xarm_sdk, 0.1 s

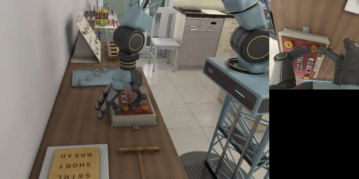R 571 23 65, 0 1 -100, 100 6 0, 17, tips 0 -23 159, 30 102 173, 0 18 161, -30 104 172. Base. Camera 728 715 545, -23 -84 -48, -97 23 7
arm.set_servo_cartesian([571.5, 23.4, 65.3, -179.9, -0.4, 93.4])
arm.set_gripper_position(97)
arm.move_thumb(0.0, -22.7, 158.5)
arm.move_index(30.3, 101.9, 172.9)
arm.move_middle(0.0, 18.0, 160.7)
arm.move_ring(-30.3, 104.0, 172.4)
base.move(0.0, 0.0, 0.0)

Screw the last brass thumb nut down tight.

arm.set_servo_cartesian([571.6, 23.4, 64.2, -179.9, -0.4, 87.9])
arm.set_gripper_position(15)
arm.move_thumb(0.0, -8.7, 150.5)
arm.move_index(30.3, 95.3, 175.4)
arm.move_middle(0.0, -6.0, 146.4)
arm.move_ring(-30.3, 101.0, 173.4)
base.move(0.1, 0.0, 0.0)
